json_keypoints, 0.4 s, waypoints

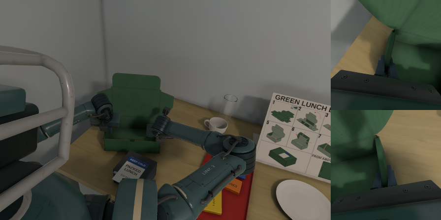R 580 -270 26, 60 -1 -80, 0 -100 1, 9. L 578 -45 40, 36 1 -93, 0 -100 -1, 8. Base. Camera -162 -225 719, 80 -6 -59, -1 -100 9
{"right": {"points": [507.8, -268.5, 121.9, 579.5, -254.8, 25.4, 579.6, -284.3, 25.8]}, "left": {"points": [535.1, -45.8, 152.4, 578.1, -58.7, 40.2, 577.9, -30.4, 40.4]}, "base": [0.0, 0.0, 0.000]}

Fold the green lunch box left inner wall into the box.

{"right": {"points": [506.7, -269.4, 104.9, 580.6, -258.0, 10.0, 580.5, -286.0, 10.7]}, "left": {"points": [514.9, -45.3, 125.4, 583.8, -57.1, 26.9, 583.6, -29.9, 27.3]}}
